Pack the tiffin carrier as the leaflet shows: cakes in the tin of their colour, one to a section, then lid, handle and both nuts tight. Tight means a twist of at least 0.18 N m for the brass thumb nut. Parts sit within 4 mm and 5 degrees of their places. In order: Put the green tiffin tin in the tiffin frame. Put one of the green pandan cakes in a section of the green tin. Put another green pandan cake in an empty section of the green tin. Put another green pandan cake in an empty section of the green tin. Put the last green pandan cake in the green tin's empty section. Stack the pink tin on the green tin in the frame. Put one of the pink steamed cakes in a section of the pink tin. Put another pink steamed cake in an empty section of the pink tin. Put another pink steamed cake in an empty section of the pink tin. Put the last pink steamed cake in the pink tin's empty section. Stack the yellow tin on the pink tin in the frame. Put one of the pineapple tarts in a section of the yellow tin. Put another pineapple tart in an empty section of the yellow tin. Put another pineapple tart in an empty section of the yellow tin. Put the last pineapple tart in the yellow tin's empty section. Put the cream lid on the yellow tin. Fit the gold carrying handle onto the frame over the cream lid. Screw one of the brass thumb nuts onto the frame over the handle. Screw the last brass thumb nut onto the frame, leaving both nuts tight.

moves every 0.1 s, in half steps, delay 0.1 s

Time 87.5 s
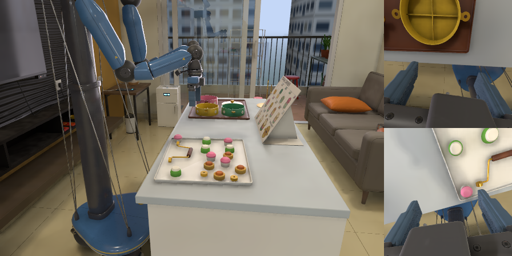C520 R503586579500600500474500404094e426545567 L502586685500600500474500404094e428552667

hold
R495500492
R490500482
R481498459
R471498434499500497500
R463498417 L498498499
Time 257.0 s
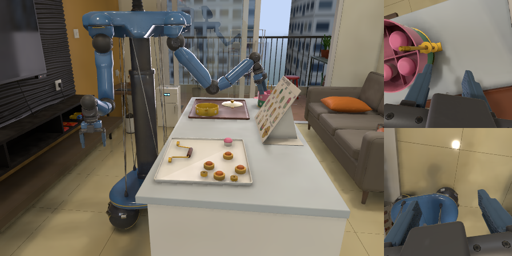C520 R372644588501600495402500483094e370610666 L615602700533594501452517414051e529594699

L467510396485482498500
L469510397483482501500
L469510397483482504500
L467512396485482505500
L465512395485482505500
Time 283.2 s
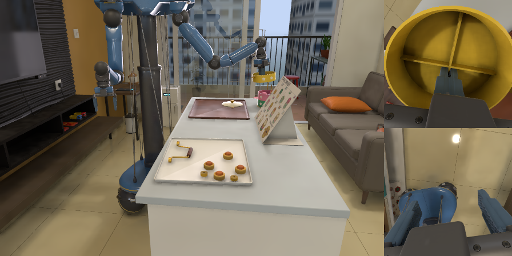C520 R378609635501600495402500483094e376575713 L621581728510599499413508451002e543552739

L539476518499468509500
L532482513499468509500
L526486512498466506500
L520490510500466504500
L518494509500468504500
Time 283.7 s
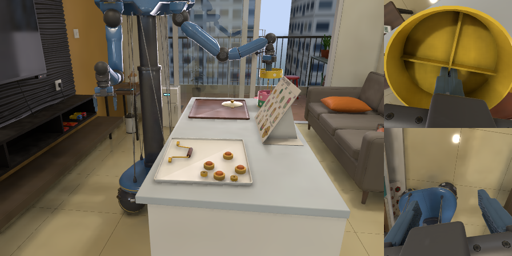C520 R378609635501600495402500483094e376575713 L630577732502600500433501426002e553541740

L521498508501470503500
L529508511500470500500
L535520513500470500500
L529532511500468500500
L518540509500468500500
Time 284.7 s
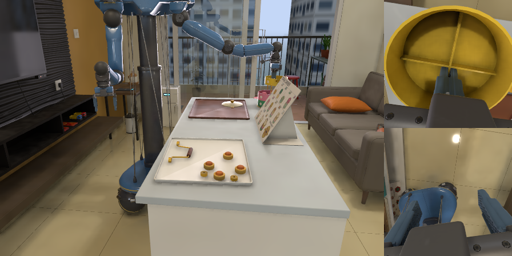C520 R378609635501600495402500483094e376575713 L639593735499600500485500401002e560532741

hold
hold
hold
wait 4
L490496501
L482498503
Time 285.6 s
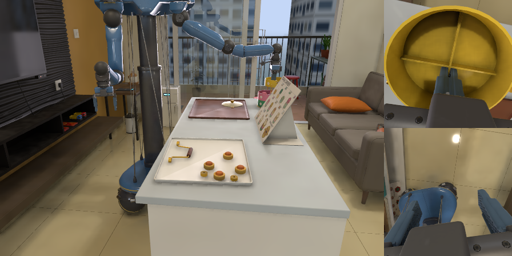C520 R378609635501600495402500483094e376575713 L639594735499600500487500401002e559533741

L469500504
L459500505501498498500
L462500504
L472502503500500500500
L483504501
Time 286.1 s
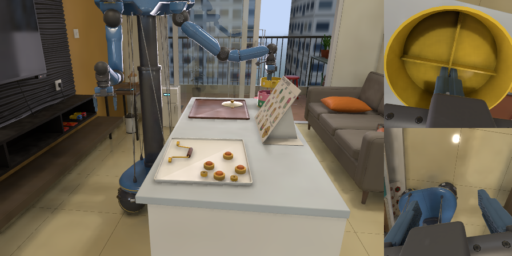C520 R378609635501600495402500483094e376575713 L631594736500600501488501401002e551545742

L492506502
L497504501
hold
hold
hold
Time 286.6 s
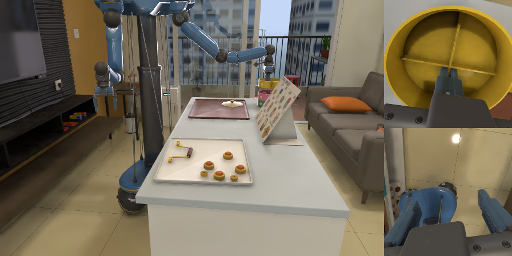C520 R378609635501600495402500483094e376575713 L629595737500600500488500401002e550546742

L498500499
L501504498
L501506498
L500506500
L499508502
L499506502
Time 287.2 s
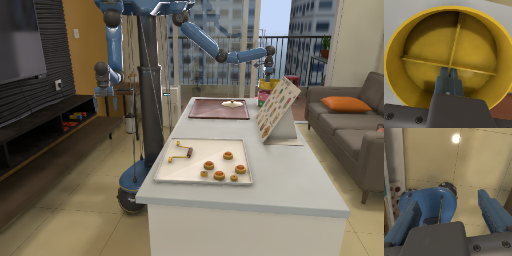C520 R378609635501600495402500483094e376575713 L629598736500600501488501401002e550546742

L500502500
hold
hold
L500504500
L499514502
L499524502
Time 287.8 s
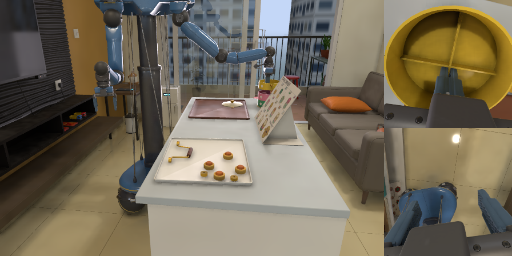C520 R378609635501600495402500483094e376575713 L629599736500600500488500401002e550546742

L500528500
L498522499
L498514499500500500518
hold
hold
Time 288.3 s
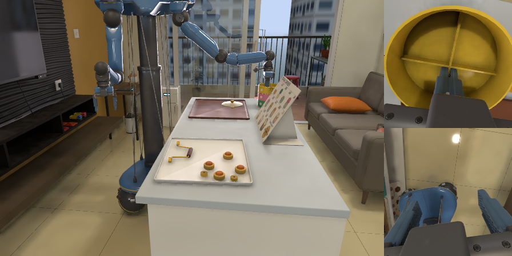C520 R378609635501600495402500483094e376575713 L629606736500600501488500401002e549546742

hold
hold
hold
hold
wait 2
L500488500
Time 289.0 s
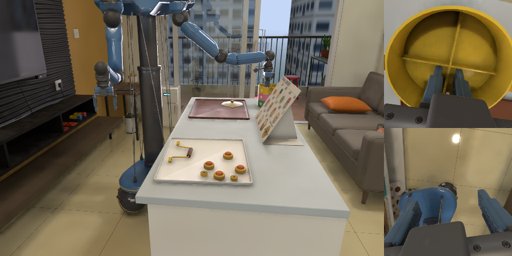C520 R378609635501600495402500483094e376575713 L629605736500600501488500401020e549546742

L500472500
L500448500
L498432496498500499529
L483438475498496499500
L466456450501492498500
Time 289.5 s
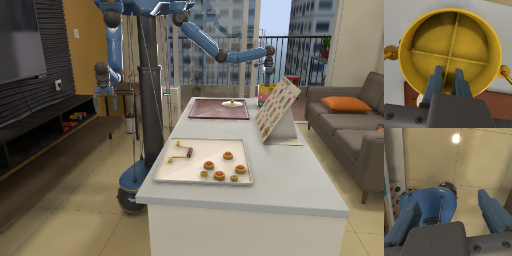C520 R378609635501600495402500483094e376575713 L629593735501600500488500401020e549547741

L452476427501490498500
L446490413499490497500
L444496410498492496500
L444498410497492493500
L446498411495490492500
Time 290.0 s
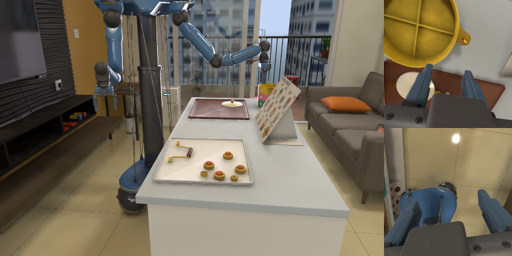C520 R378609634501600495402500483094e376575713 L615588714505600499496500400049e537556732

L446496411494490491500
L444494410493492493500
L444496410493492496500
L444496410493492496500
L446496411492492497500
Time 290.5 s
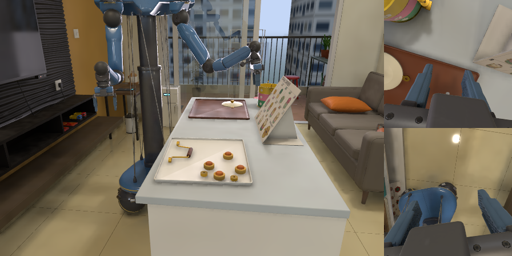C520 R378609635501600495402500483094e376575713 L599587690512599495505494400049e525562724

L445496412493492500500
L443496411494492501500
L441496410494492501500
L441496410495492504500
L443494411497492505500
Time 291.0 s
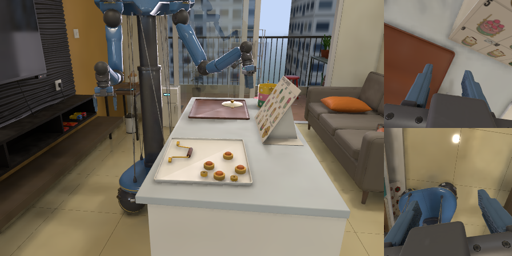C520 R378609635501600495402500483094e376575713 L582586665513599491513489401049e519562715

L443494411498492506500
L443496411500490507500
L443496411500490507500
L441496415504492509500
L441494415505492510500
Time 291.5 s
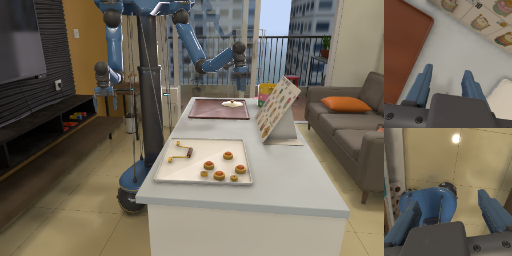C520 R378609635501600495402500483094e376575713 L566585641507599492522490403049e516557702

L442494413506492509500
L441496415506492506500
L441494415504492505500
L443494414504490505500
L447494419502492504500
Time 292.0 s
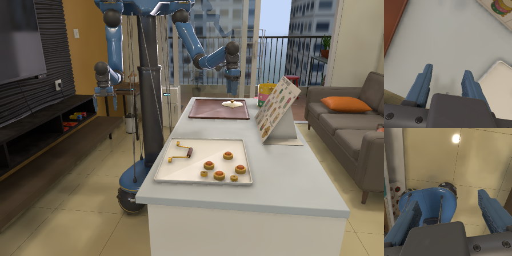C520 R378609635501600495402500483094e376575713 L549584617501600499531498405049e513545685

L454496430502494501500
L467496451500494500500
L481496471
L491498487
hold
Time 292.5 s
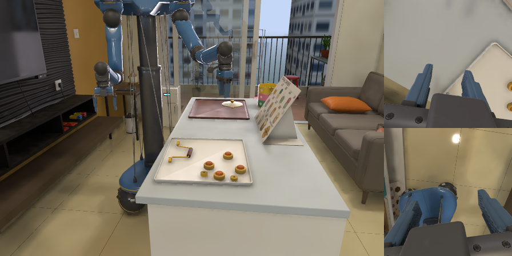C520 R378609634501600495402500483094e376575713 L539583603500600500536500407049e510536677

hold
L500500500
hold
B501500500
B503499500
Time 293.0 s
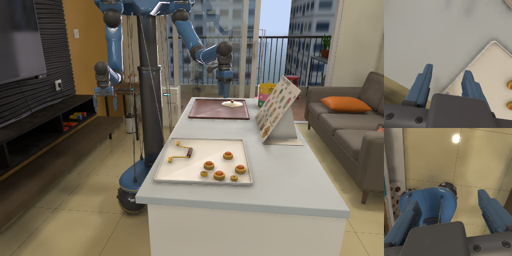C520 R378609634501600495402500483094e376575713 L539583603500600500535500406049e510536677

B506498500
B509497500
B511496500
B513496500
B515495500
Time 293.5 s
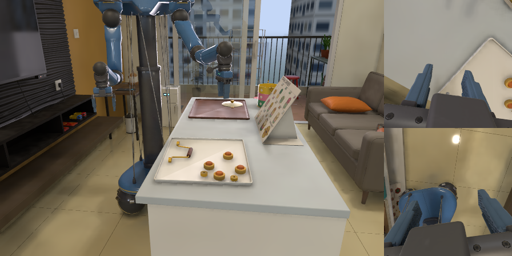C520 R377609629501600495402500483094e375575708 L539583598500600500535500406049e509536671

B518494500
B520493500
B522493500
B524493500
B526492499
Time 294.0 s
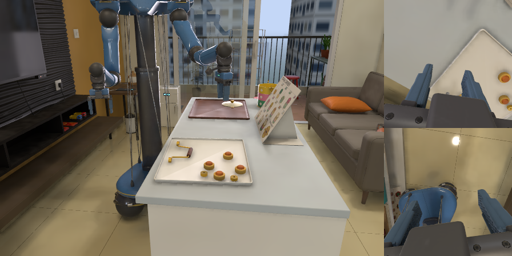C520 R375609618501600495402500483094e373575696 L537583586500600500535500406049e508536660

B527491499
B528490500
B530490500
B532490500
B533490500
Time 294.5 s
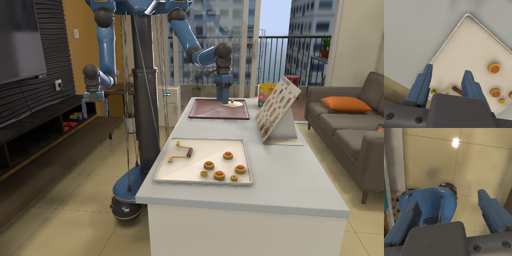C520 R373609601501600495401500483094e371575679 L534583569500600500535500406049e505536643

B533489500
B534489499
B535489499
B536489500
B536488500
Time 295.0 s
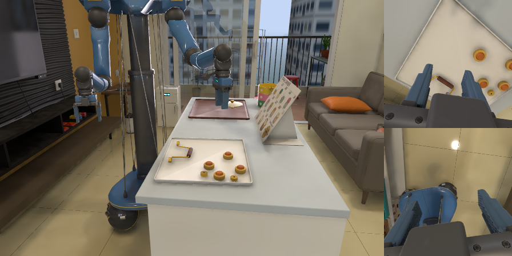C520 R370609581501600495401500483094e368575660 L531583549500600500535500406049e502536623

B536488500
B535488500
B535489500
B535489499
B535489499
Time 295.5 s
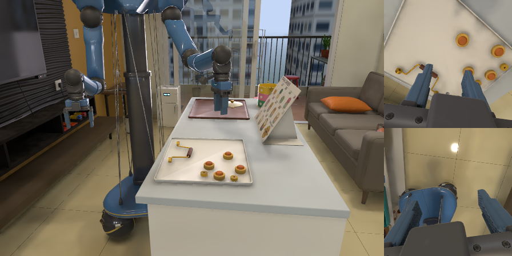C520 R367609561501600495401500483094e365575639 L528583529500600500535500406049e499536602

B535488500
B533489500
B532490500
B531490500
B530490500
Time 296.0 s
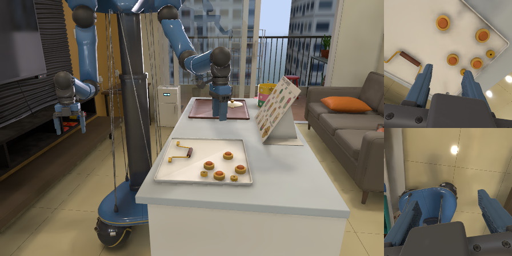C520 R364609542501600495401500483094e362575620 L525583509500600500535500406049e496536583

B528491499
B527492499
B525492500
B523492500
B521493500
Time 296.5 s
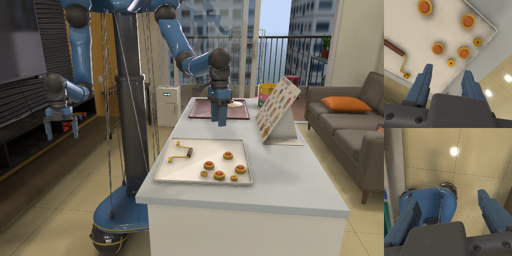C520 R362610527501600495401500483094e360575606 L523583494500600500535500406049e494536568

B518494500
B516495500
B515495500
B513496500
B510497500
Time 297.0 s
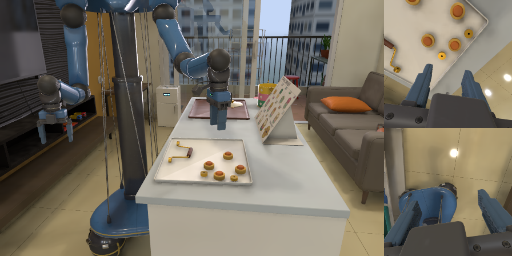C520 R360609518501600495401500483094e359575596 L522583485500600500535500406049e493536559

B507498500
B505498500
hold
hold
hold
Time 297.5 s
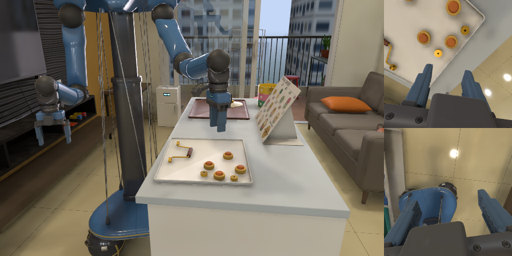C520 R360609515501600495401500483094e358575594 L521583483500600500535500406049e492536557

R500502500 L500502500
R500514500e500514500 L500514500e500514500
R500528500e500530500 L500528500e500530500
R500540500e500540500 L500540500e500540500
R500548500e499542502 L500548500e500542500
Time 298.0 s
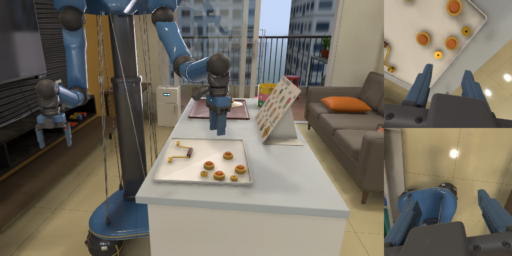C520 R360615515501600495401500483094e358581594 L521589483500600500535500406049e492541557

R500550500e501542503 L500550500e499542502
R499544502e499540502 L500544500e500542500
R499538502e500540500 L500538500e500540500
R500538500e500540500 L499538502e500540500
R500538500e500540500 L499538502e500540500
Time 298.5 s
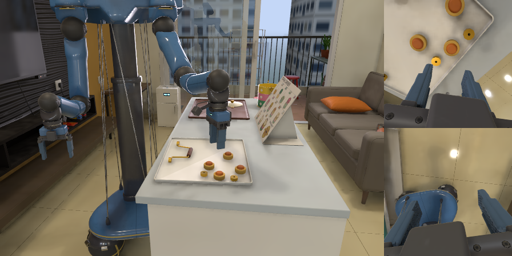C520 R360628515501600495401500483094e358592595 L521601483500600500535500406049e492553557

R500538500e500540500 L500540500e500540500
R500538500e500540500 L500538500e500540500
R500538500e500540500 L500538500e500540500
R500540500e500540500 L499540502e500540500
R500538500e500540500 L500538500e500540500
